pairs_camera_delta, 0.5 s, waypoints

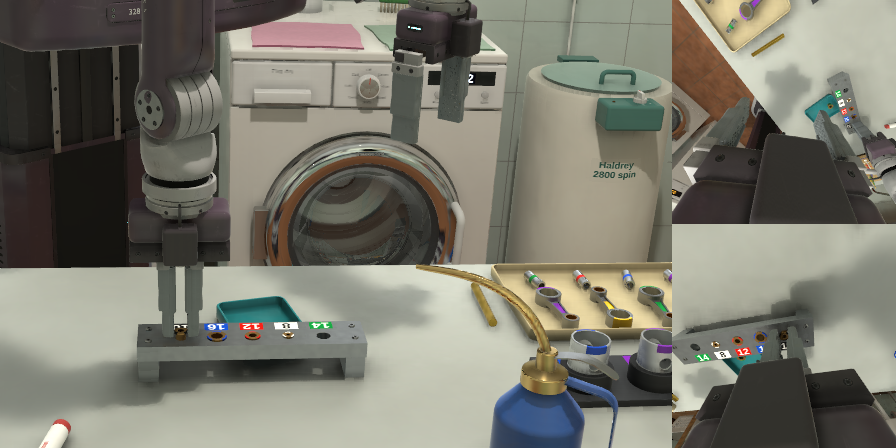R -155 96 1116, -4 93 37, -99 1 -14, 13. L 101 -113 1215, -5 93 37, -54 29 -79, 94. Camera 1390, 5 -93 -37

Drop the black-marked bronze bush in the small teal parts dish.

R: position x=+6 y=-18 z=+3 grip=-3 | L: position x=+0 y=+0 z=+0
